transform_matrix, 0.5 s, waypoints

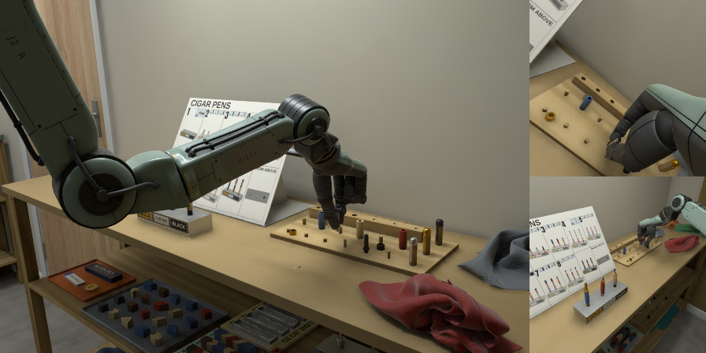R 665 101 70, 9 4 -100, 89 45 9, 0, tips 19 44 148, 22 66 150, 8 53 81, -13 49 72. Camera 134 -702 414, 41 88 -26, 90 -43 -4
matrix: -0.448 0.890 0.086 0.665 0.894 0.446 0.035 0.101 -0.007 0.093 -0.996 0.070; gripper: 0.000; thumb: 0.019 0.044 0.148; index: 0.022 0.066 0.150; middle: 0.008 0.053 0.081; ring: -0.013 0.049 0.072

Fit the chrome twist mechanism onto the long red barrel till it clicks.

matrix: -0.448 0.891 0.076 0.599 0.894 0.447 0.032 0.191 -0.005 0.082 -0.997 0.102; thumb: 0.021 0.054 0.145; index: 0.024 0.055 0.146; middle: 0.008 0.053 0.077; ring: -0.013 0.050 0.069
